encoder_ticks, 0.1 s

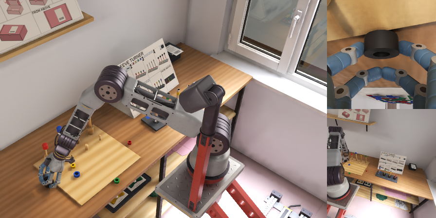R joints -30 62 93 -89 -18 -43, 813 408 35, 20 47 -86, -96 28 -8, 40, tips 18 -28 146, 18 28 146, -18 6 138, -18 -6 139. Torso joints 474. Base. Camera -217 962 1425, 45 -61 -65, -77 -64 6
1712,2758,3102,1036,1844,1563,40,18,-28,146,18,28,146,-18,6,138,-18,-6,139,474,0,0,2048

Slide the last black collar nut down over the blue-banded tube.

1712,2757,3103,1035,1844,1564,25,18,6,132,18,-18,123,-18,-13,128,-18,14,129,474,0,0,2048
